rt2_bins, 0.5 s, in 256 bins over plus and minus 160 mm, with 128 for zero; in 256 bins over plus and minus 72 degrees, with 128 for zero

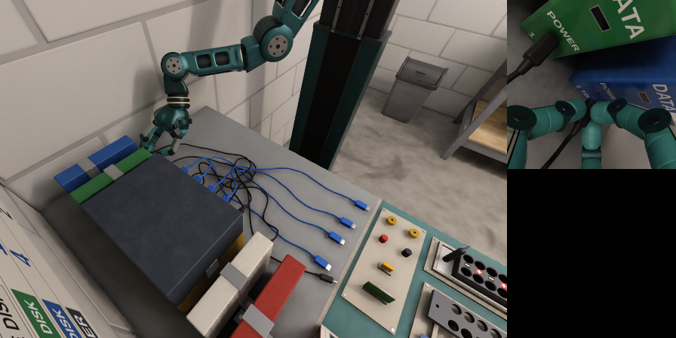R 564 -269 48, 70 -26 -67, 13 -87 48, 8, tips 0 -14 152, 7 4 149, -13 7 152. Base. Camera 779 236 542, -53 -36 -77, -59 81 3

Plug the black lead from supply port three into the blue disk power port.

0 132 128 128 128 128 128 255 128 128 128 128 128 128 128 128 128 128 128 128
